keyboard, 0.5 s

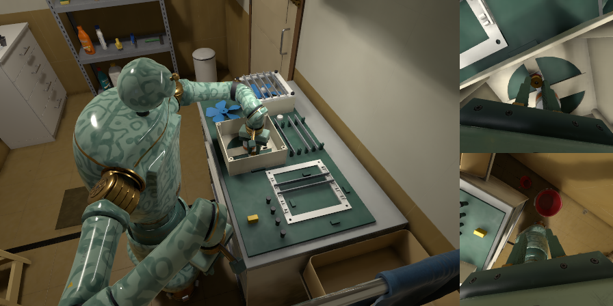R -64 663 247, 0 100 0, -53 0 -85, 38. L 67 782 735, 1 100 1, -92 0 39, 23. Base. Camera 1659, -3 73 68, 100 4 0

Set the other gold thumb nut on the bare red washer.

L> a1 f1 w1 z15
